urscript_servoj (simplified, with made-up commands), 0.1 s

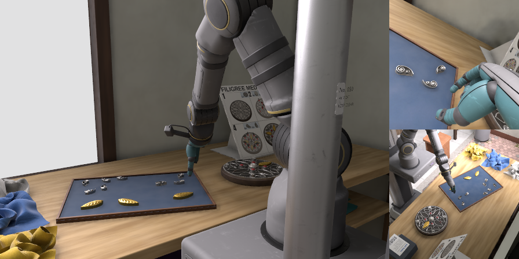R joints -60 25 -64 131 24 5 23, 471 -38 67, 10 10 -99, 78 -63 1, 21, tips 13 16 105, 13 63 105, 5 37 62. Torso joints 505. Base. Camera -282 471 373, 80 -56 -21, -57 -82 0
servoj([-1.0428, 0.4294, -1.1127, 2.2804, 0.4140, 0.0794, 0.4056])
rq_move(189)
set_thumb([0.013, 0.016, 0.105])
set_index([0.013, 0.063, 0.105])
set_middle([0.005, 0.037, 0.062])
set_torso([0.505])
set_base([0.000, 0.000, 0.0000])

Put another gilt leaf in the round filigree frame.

servoj([-1.4416, 0.7576, -1.3181, 2.1975, 0.5604, 0.3171, 0.7255])
rq_move(190)
set_index([0.013, 0.062, 0.105])
